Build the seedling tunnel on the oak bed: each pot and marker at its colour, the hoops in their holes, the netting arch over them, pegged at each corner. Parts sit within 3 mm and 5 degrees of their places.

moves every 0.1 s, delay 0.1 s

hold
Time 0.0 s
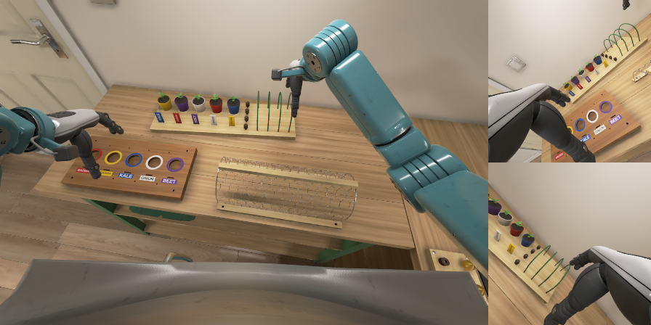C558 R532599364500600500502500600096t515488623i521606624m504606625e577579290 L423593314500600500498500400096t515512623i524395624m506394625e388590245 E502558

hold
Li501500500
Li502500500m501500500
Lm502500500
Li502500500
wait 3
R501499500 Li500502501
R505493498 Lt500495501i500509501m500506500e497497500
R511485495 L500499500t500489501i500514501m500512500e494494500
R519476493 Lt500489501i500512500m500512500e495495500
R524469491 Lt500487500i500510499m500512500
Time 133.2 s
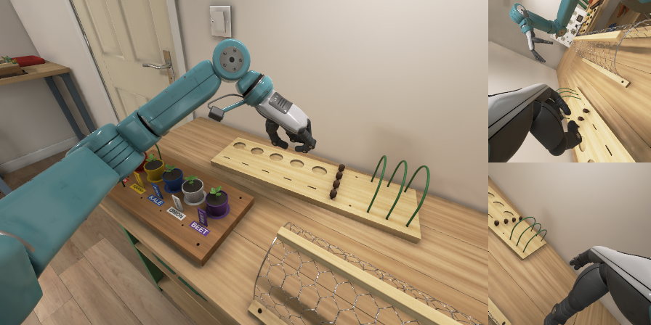C537 R610545275500600500545500589096t515488623i521606624m504606625e625549211 L528565346528594522417512554006t518468606i518437608m506457574e437555325 E527537

L554501493501499499500e543491499
L553501493
L553500493500499500500
L554501494500499500500
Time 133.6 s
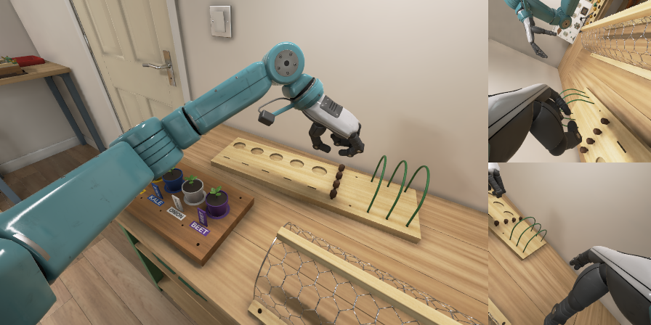C537 R610545275500600500545500589096t515488623i521606624m504606625e625549211 L551566343528593523416512553006t518468606i518437608m506457574e456552325 E527537

L552501494
L549501494
L541501495
L529501496
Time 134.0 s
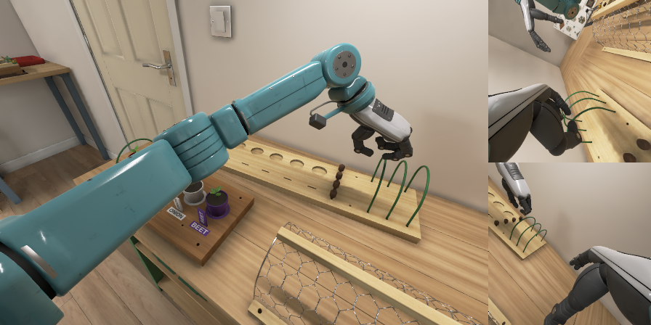C537 R610545275500600500545500589096t515488623i521606624m504606625e625549211 L573566341527594523416511553006t518468606i518437608m506457574e478546318 E527537

L516500499e515489491
L506499500
L501500501
hold
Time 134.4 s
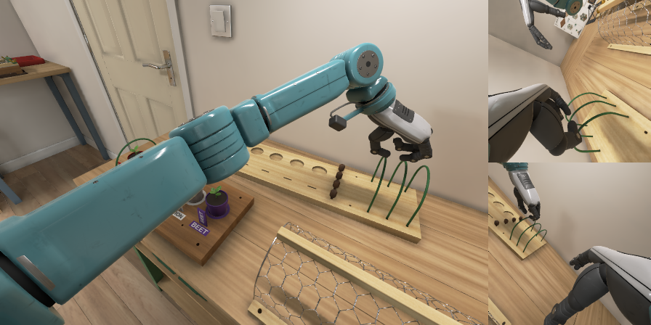C537 R610545275500600500545500589096t515488623i521606624m504606625e625549211 L579566340527593523416512553006t518468606i518437608m506457574e486541313 E527537

hold
hold
L499508501
L498516502e494506504
L498519502e494506504
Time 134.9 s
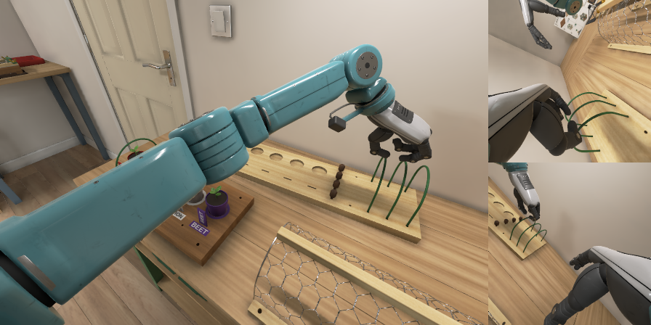C537 R610545275500600500545500589096t515488623i521606624m504606625e625549211 L579568340528593523416512553006t518468606i518437608m506457574e486542313 E527537

L499515501
L500509499
hold
hold
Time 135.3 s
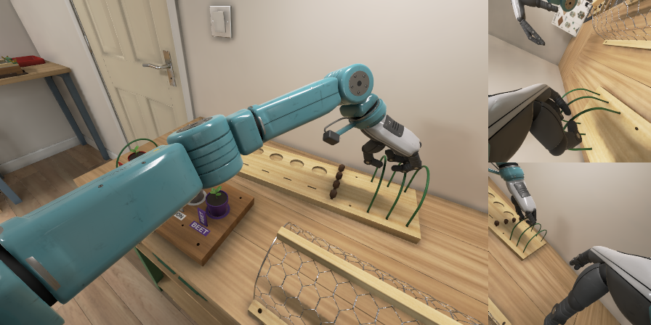C537 R610545275500600500545500589096t515488623i521606624m504606625e625549211 L578574340528593523416512553006t518468606i518437608m506457574e484545314 E527537

hold
hold
Lt500495500i500505500
hold
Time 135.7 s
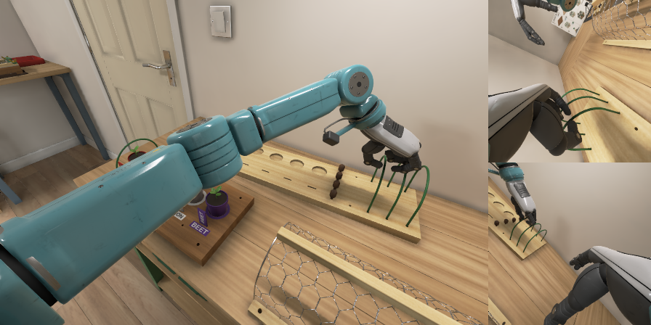C537 R610545275500600500545500589096t515488623i521606624m504606625e625549211 L578574340527593523416512552006t518468606i518438608m506457574e484545314 E527537

Li500505500
Li501505500
Li501505500
Lt500499500i501505499
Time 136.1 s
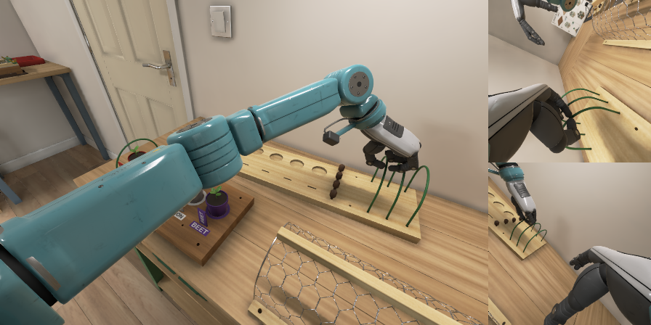C537 R610545275500600500545500589096t515488623i521606624m504606625e625549211 L578574340527593523416512553000t518463606i519444608m506457574e484545314 E527537

Lt500498500i500504499
Lt500501499i500501499
Lt500499498i500503498m500500498
Lt501497497i501504497m500500497
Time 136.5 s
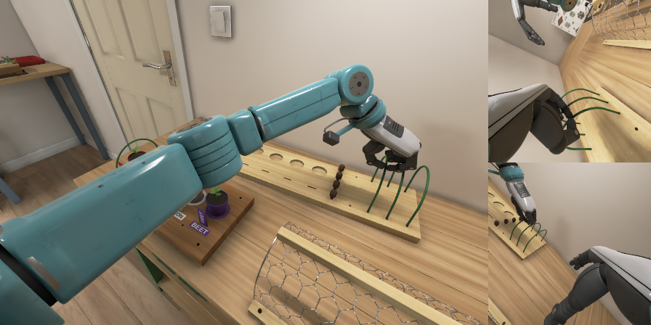C537 R610545275500600500545500589096t515488623i521606624m504606625e625549211 L578574340527593523416512553000t518464606i519447608m507457574e484545314 E527537

Lm500500497
Lt501496498i501504498m500500497
L500496500t500496499m500500497
L500488500i500503499m500500497
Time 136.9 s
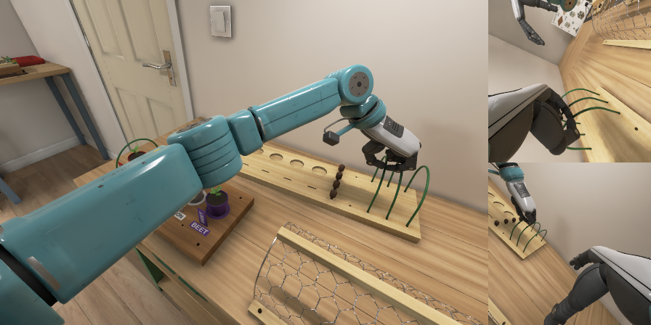C537 R610545275500600500545500589096t515488623i521606624m504606625e625549211 L578574340527593523416512553000t518463605i519448607m507456571e484545314 E527537

L499478500m500500497
L498471500i500504498m500500497
L494469500m500500497
L488471501t500498499i500502499m500500497
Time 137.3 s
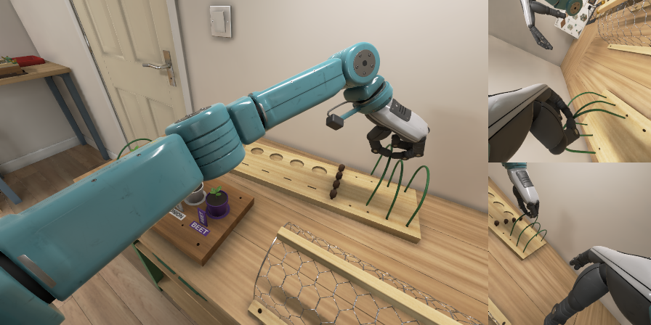C537 R610545275500600500545500589096t515488623i521606624m504606625e625549211 L578564340528593523416512553000t518462605i519448607m507456567e485541314 E527537

L481474502t500499500m500499499
L474477502501501501500m500499501
L468481502m500500502
L463486502t500498499
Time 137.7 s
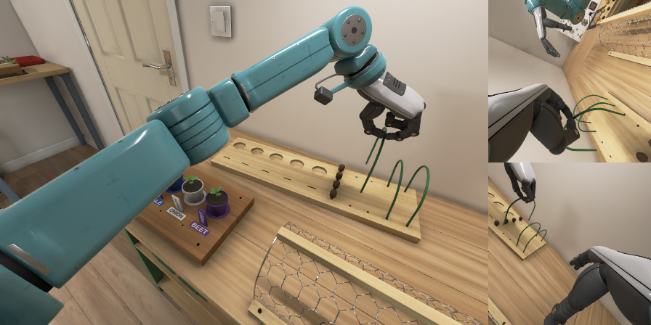C537 R610545275500600500545500589096t515488623i521606624m504606625e625549211 L568554341527593524416511553000t518463606i519448608m507456566e478536317 E527537

L458492503t500497499e459504516
L454496503e456505515
L450497503499501500500t501496498i501503498m500499499e453508512
L447498503m500499498e454509509
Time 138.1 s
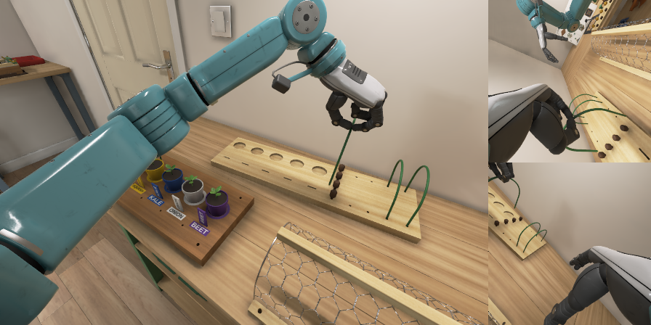C537 R610545275500600500545500589096t515488623i521606624m504606625e625549210 L550550342527593524416511553000t517463606i519448608m507456567e461538324 E527537

L446499504t501496498i501504498m500500497e453508505
L446498503m500500497
L446498503500501501500t500495498i500505498
L446499504
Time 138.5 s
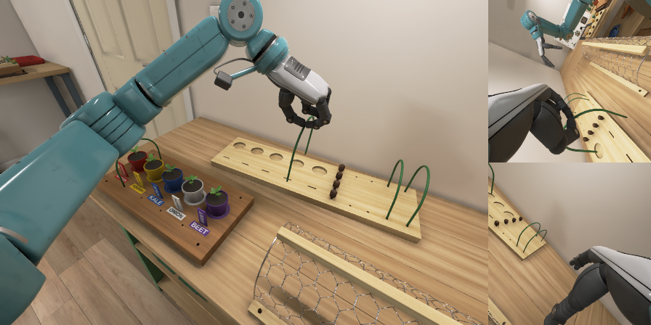C537 R610545275500600500545500589096t515488623i521606624m504606625e625549211 L527549343528593524416511554000t518462606i520448608m507456564e441542326 E527537

L446499504
L445498504499501500500
L446498504e459501488
L446498504500501501500e461498486
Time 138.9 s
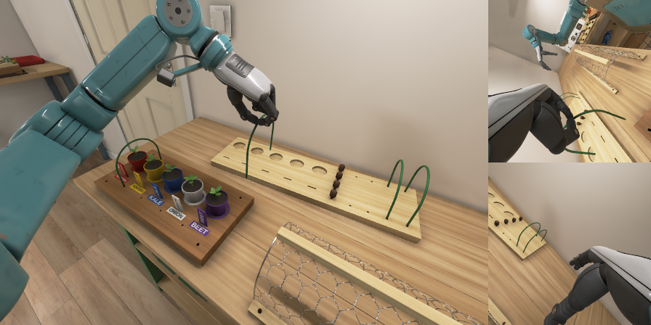C537 R610545275500600500545500589096t515488623i521606624m504606625e625549211 L504548344528593524417511555000t518462606i519448608m507456563e422544323 E527537

L446499503500501501500
L446499503
L446498504
L446498504500501501500
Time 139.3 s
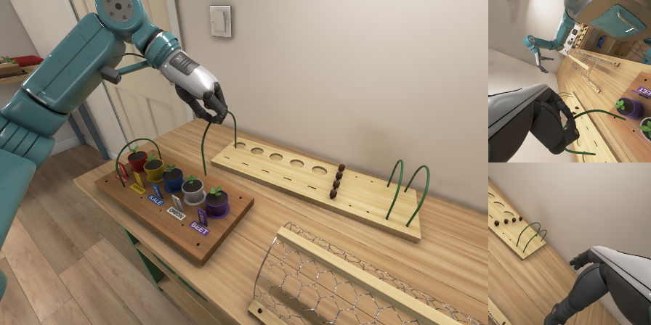C537 R610545275500600500545500589096t515488623i521606624m504606625e625549211 L480548346528593523417511555000t518462606i519448608m507456563e405545316 E527537

L448499503
L451500503
L455503503
L459507503
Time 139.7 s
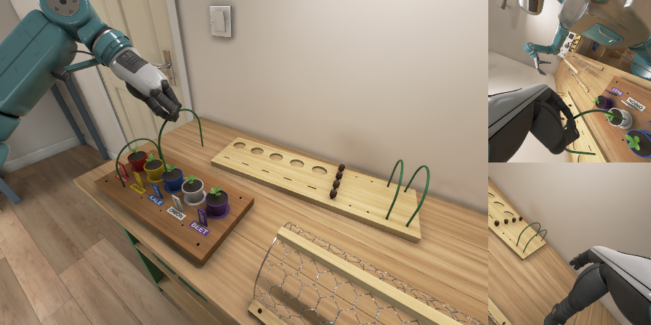C537 R610545275500600500545500589096t515488623i521606624m504606625e625549211 L458548347528593523418510556000t518462606i519448608m507456563e394544307 E527537

L465512502
L471516502500501500500
L477521502
L482526501
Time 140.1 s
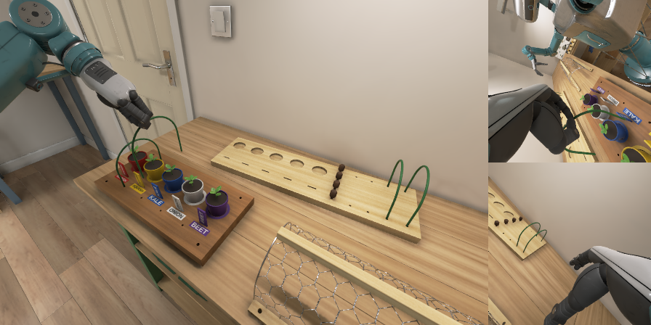C537 R610545275500600500545500589096t515488623i521606624m504606625e625549211 L444553348528593523418510557000t518462606i519448608m507456563e386543300 E527537

L488527500500500501500
L494523500
L498516501
hold
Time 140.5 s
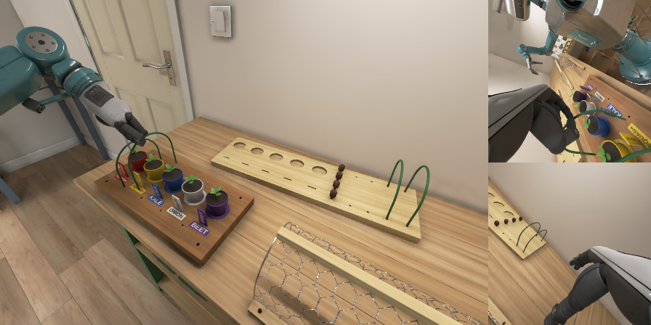C537 R610545275500600500545500589096t515488623i521606624m504606625e625549211 L440564348527593523418510557000t518462606i519448608m507456563e381542294 E527537

hold
hold
hold
hold
L499504499496501499500
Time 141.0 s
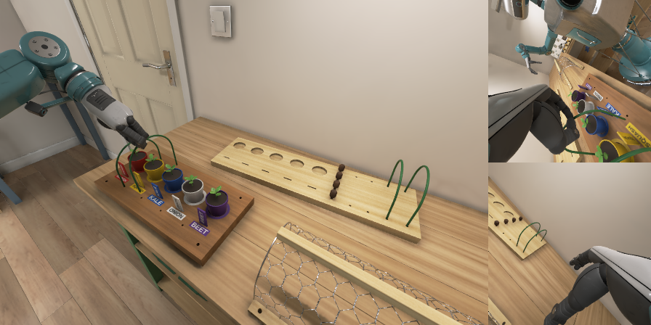C537 R610545275500600500545500589096t515488623i521606624m504606625e625549211 L440565348527593523418510557000t518462606i519448608m507456563e381542293 E527537

L498508499494501497500
L499507500495500498500
L501504500
L502503500
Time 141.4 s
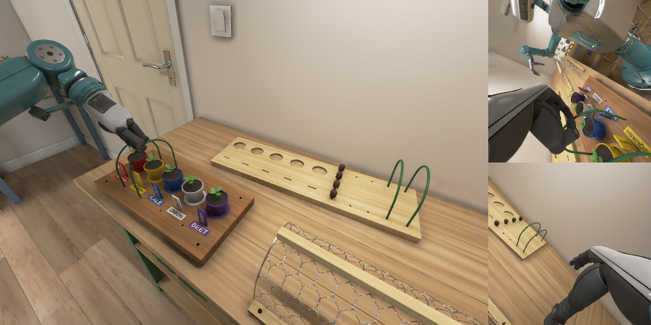C537 R610545275500600500545500589096t515488623i521606624m504606625e625549211 L439567347530594517419515557000t518462606i519448608m507456563e381543294 E527537

L502503500
L501503500
L500503500
hold
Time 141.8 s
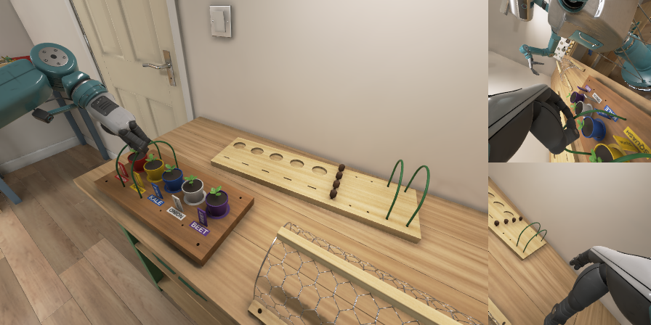C537 R610545275500600500545500589096t515488623i521606624m504606625e625549211 L440568347530594517419515556000t517462606i519448608m507456563e381543294 E527537

hold
hold
L500502500
L500505500500500499500
L500507500
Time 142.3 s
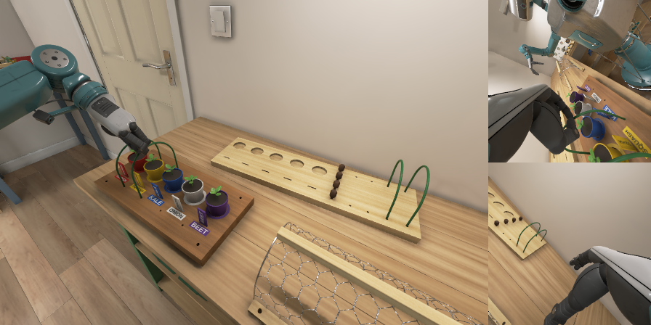C537 R610545275500600500545500589096t515488623i521606624m504606625e625549211 L440569348530594517419515557000t517462606i519448608m507456563e381543294 E527537

L499507500
L499505500
L500504500
hold
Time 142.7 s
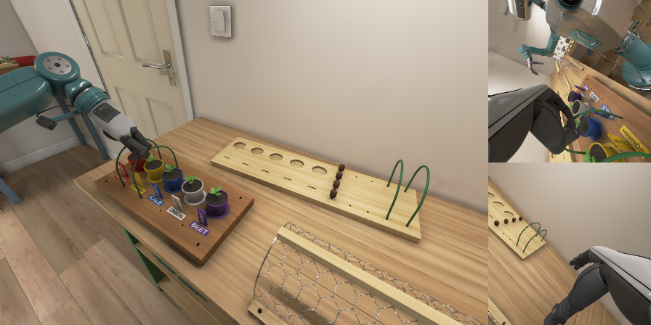C537 R610545275500600500545500589096t515488623i521606624m504606625e625549211 L440572348530594517419516557000t517462606i519448608m507456563e381543293 E527537

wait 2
Lt501497499i501502499
Lt500501500i500501500
Li500499500
Lt500502500i500498500
Lt500502500i499497500
Lt500504500i499496500
Lt500507502i499491500m500501504
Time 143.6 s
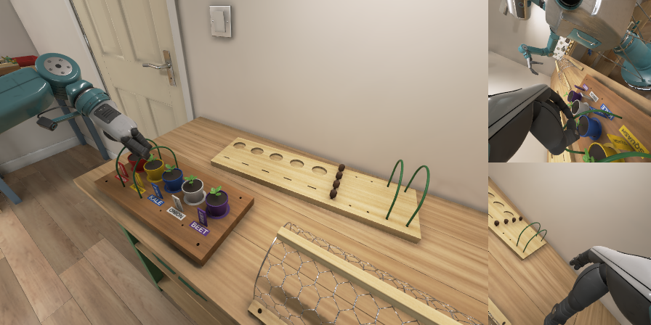C537 R610545275500600500545500589096t515488623i521606624m504606625e625549211 L440572348530594517419516557000t517464606i519447608m507456563e381543293 E527537

Lt500505501m500500506
Lt500502500m499500507
Lm499500506
L500495500m500500505
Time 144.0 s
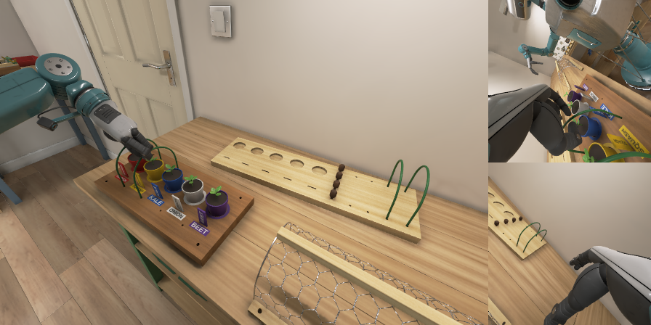C537 R610545275500600500545500589096t515488623i521606624m504606625e625549211 L440572348530594517419516557008t517469607i518438608m507456568e381543293 E527537

L500486500m500501504
L503482501500499500500m500500502
L510483503m500500501
L521487507501498500500i500500499
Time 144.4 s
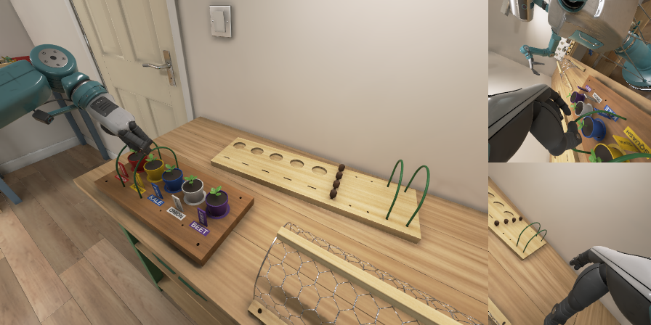C537 R610545275500600500545500589096t515488623i521606624m504606625e625549211 L441567348530594517419516556007t517469607i518437608m506457574e382544295 E527537

L535490513501496500500m500500501e517506521
L545493516501495500500
L549495518501495500500
L550497518501495500500
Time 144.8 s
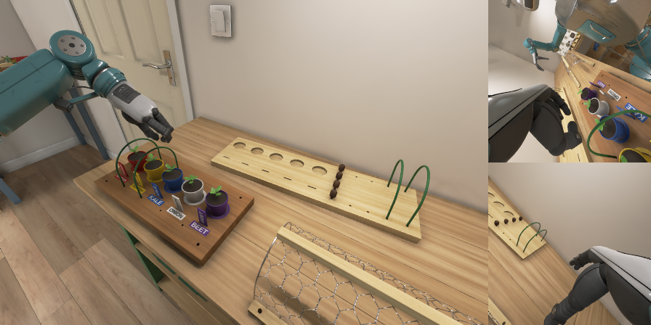C537 R610545275500600500545500589096t515488623i521606624m504606625e624549211 L456563353529594520416515552007t517469607i518437608m506457574e392547306 E527537

L551498518501495500500
L551499518501495501500
L551499518501495501500
L550498518501495500500
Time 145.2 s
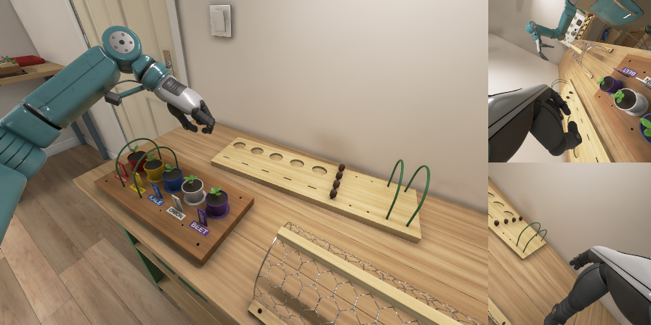C537 R610545275500600500545500589096t515488623i521606624m504606625e625549211 L475562361526594522412514546007t517469607i518437608m506457574e403549314 E527537

L550498518501495500500e538495517
L550498518501495500500
L551498518502495500500
L551499518502494500500
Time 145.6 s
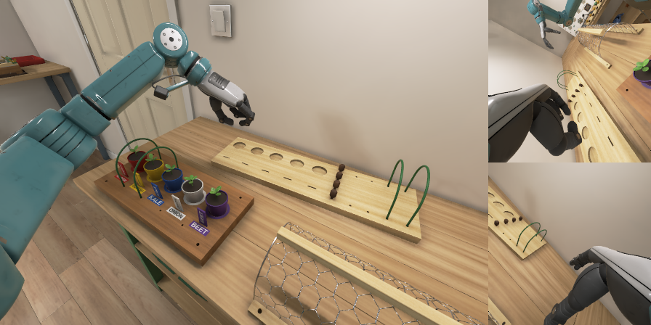C537 R610545275500600500545500589096t515488623i521606624m504606625e625549211 L497561369524594525409513540007t517469607i518437608m506457574e421547323 E527537

L550499518502494500500
L549499518501495500500
L547499517501496500500
L539499514501496500500
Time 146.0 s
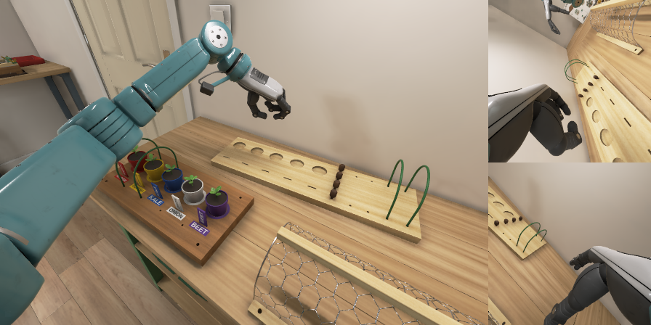C537 R610545275500600500545500589096t515488623i521606624m504606625e625549211 L518561376522594528406512533007t517469607i518437608m506457574e442543326 E527537

L527499510501497500500
L515500507501498500500
hold
hold
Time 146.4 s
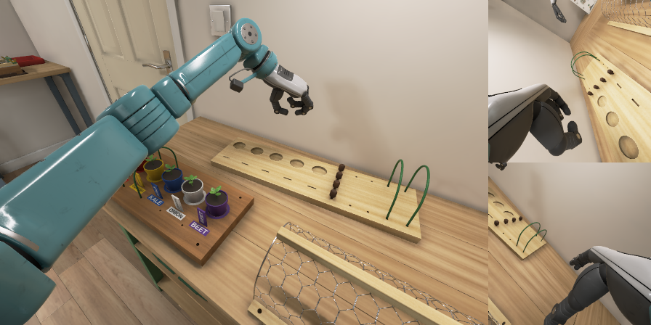C537 R610545275500600500545500589096t515488623i521606624m504606625e624549211 L531560381520594529405511529007t517469607i518437608m506457574e457538325 E527537

hold
hold
L500500500 B498497495
B492488482
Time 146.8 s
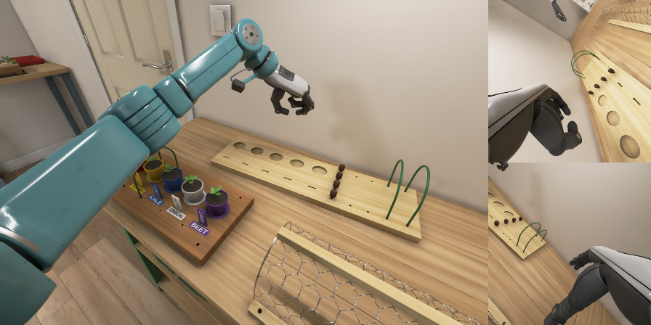C537 R610545275500600500545500589096t515488623i521606624m504606625e625549211 L531560381520593530405511529007t517469607i518437608m506457574e457538325 E527537

B483477465
B475467450
B471462442
B472463442
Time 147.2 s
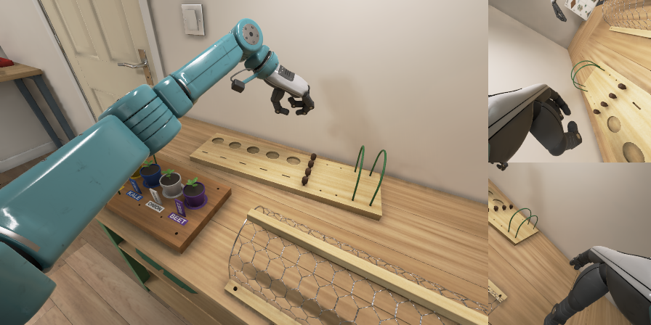C537 R610545275500600500546500589096t515488623i521606624m504606625e625549210 L531560381520593529405511529007t517469607i518437608m506457574e457538324 E527537

B475468449
B482476462
B491488480
hold
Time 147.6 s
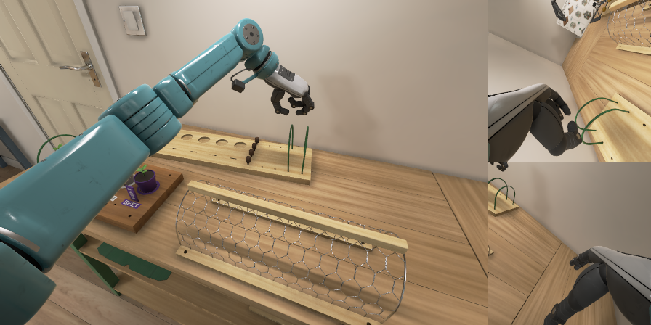C537 R610545275500600500545500589096t515488623i521606624m504606625e624549211 L531560381520593530405511529007t517469607i518437608m506457574e457538325 E527537

hold
hold
hold
hold
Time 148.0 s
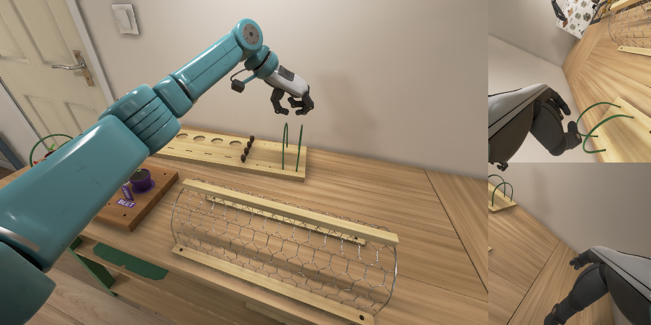C537 R610545275500600500545500589096t515488623i521606624m504606625e625549210 L531560381520593530405511529007t517469607i518437608m506457574e457538325 E527537

hold
hold
L500501500
L500507500
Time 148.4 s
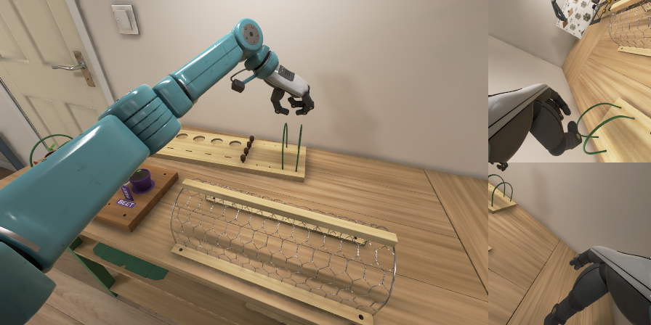C537 R610545275500600500545500589096t515488623i521606624m504606625e625549211 L531560381520593530405511529007t517469607i518437608m506457574e457538325 E527537

L500513500
L500514500
L500511500
L499507500
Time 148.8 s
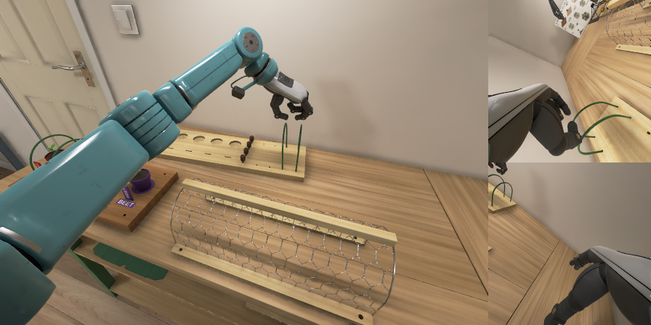C537 R610545275500600500545500589096t515488623i521606624m504606625e625549211 L531564381520593530405511529007t517469607i518437608m506457574e456541325 E527537

L499503500
hold
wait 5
L500500501
hold
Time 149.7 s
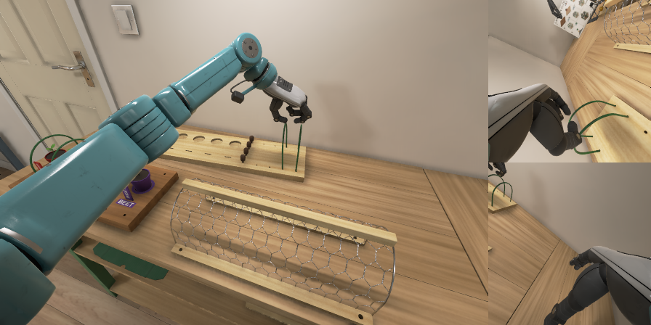C537 R610545275500600500545500589096t515488623i521606624m504606625e624549211 L531566381520593530405511529007t517469607i518437608m506457574e455542325 E527537

hold
hold
L496507501
L493515502
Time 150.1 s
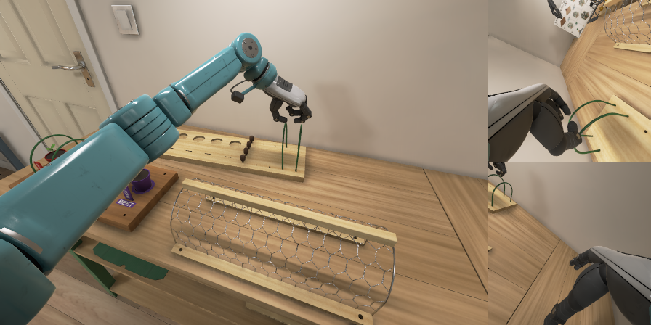C537 R610545275500600500545500589096t515488623i521606624m504606625e624549211 L530566382520593530405511529007t517469607i518437608m506457574e456542325 E527537

L493519502
L497516501
L499510500
hold
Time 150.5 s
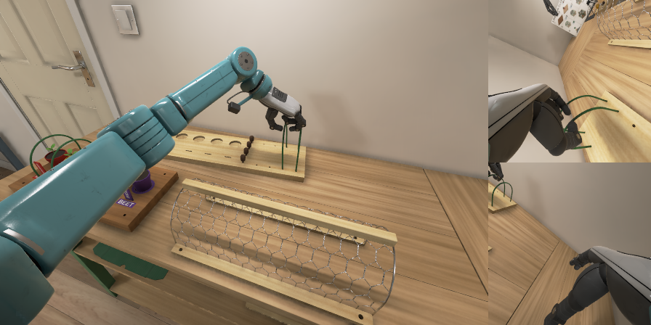C537 R610545275500600500545500589096t515488623i521606624m504606625e625549211 L528574382520593530405511529007t517469607i518437608m506457574e453547325 E527537

hold
hold
Lt500495500i500505500
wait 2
Li500505500
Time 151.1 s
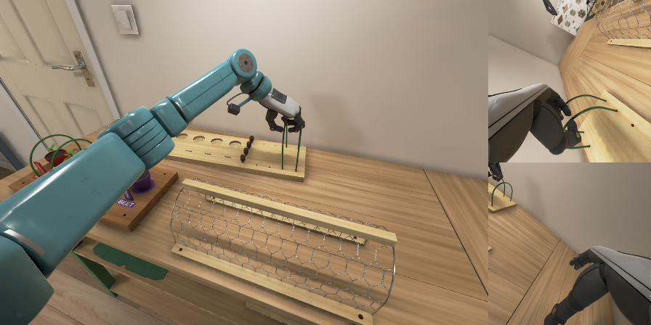C537 R610545275500600500545500589096t515488623i521606624m504606625e625549211 L528574382520593530405511529002t517466607i518440608m506457574e452547325 E527537

Lt500499500i500505500
Lt500499500
Lt500498500i500505500
Lt500497500
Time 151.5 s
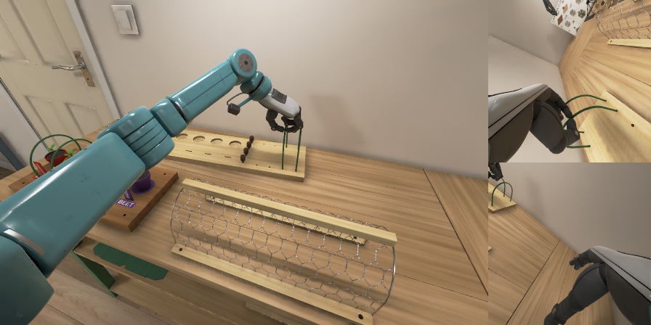C537 R610545275500600500545500589096t515488623i521606624m504606625e624549211 L528574382520593530405511529000t517463607i519445608m506457574e452547325 E527537

Lt500501499i500501499
Lt501499498i501502498m500500498
Lt501496497i501504497m500500497
hold
Lt500495498i500504498m500500497
Lm500500497
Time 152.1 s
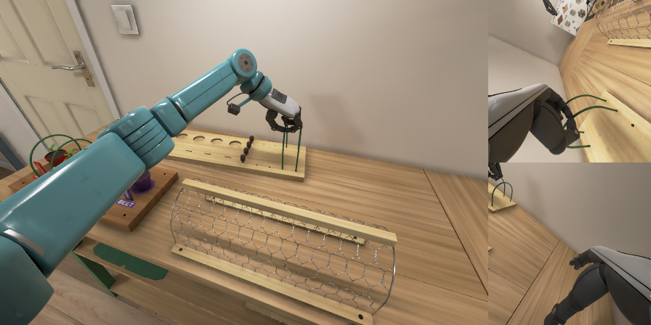C537 R610545275500600500545500589096t515488623i521606624m504606625e624549211 L528574382520593530405511529000t518463606i519448607m506457572e452547325 E527537

L500495500i501504498m500500497
L500487500m500500497
L497480499m500500497
L492477498
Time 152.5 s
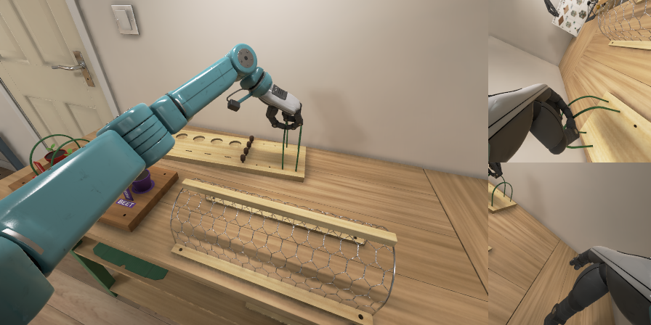C537 R610545275500600500545500589096t515488623i521606624m504606625e624549211 L528570382520593530405511529000t518462606i519448607m506456568e453546325 E527537

L482478496m500500497
L469479493
L457483490e456500501
L451486488500501500500i500505497m500499498e451501498
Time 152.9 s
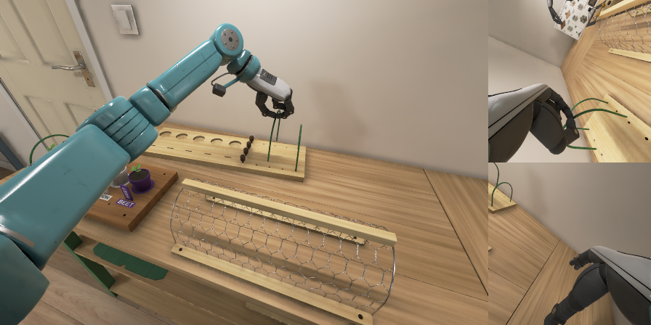C537 R610545275500600500545500589096t515488623i521606624m504606625e624549211 L518561380520593530405511529000t517462606i520448608m506456565e446543326 E527537

L448489487
L447491486499501501500
L446492486499501501500
L446492487
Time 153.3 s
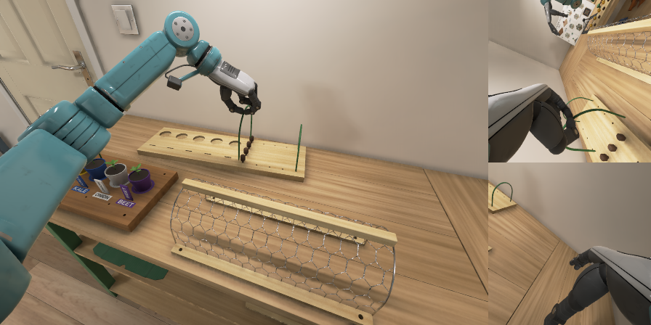C537 R610545275500600500545500589096t515488623i521606624m504606625e624549211 L496556374520593530405510530000t517462606i519448608m506455563e425545324 E527537

L447492487
L447492487499501501500
L446492487
L446491487500501501500e465495478
